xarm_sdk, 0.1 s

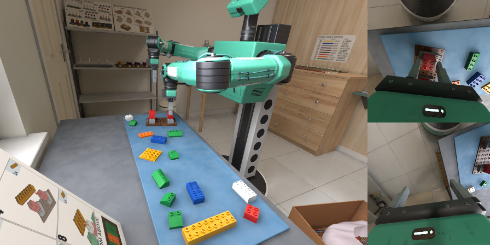R 464 -320 192, 0 -1 -100, 18 98 -1, 110. L 456 -36 74, -1 1 -100, 27 96 0, 41. Base. Camera 776 788 401, -40 -82 -40, -91 42 6
right.set_servo_cartesian([463.7, -320.1, 192.1, -179.2, 0.1, 169.4])
right.set_gripper_position(850)
left.set_servo_cartesian([455.8, -36.5, 73.8, 179.9, -0.7, 164.3])
left.set_gripper_position(320)
base.move(0.0, 0.0, 0.0)

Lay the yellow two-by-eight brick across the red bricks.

right.set_servo_cartesian([463.7, -319.9, 191.9, -179.1, 0.2, 169.4])
left.set_servo_cartesian([456.9, -35.3, 102.1, 179.9, -0.6, 164.3])
base.move(0.1, 0.0, 0.0)
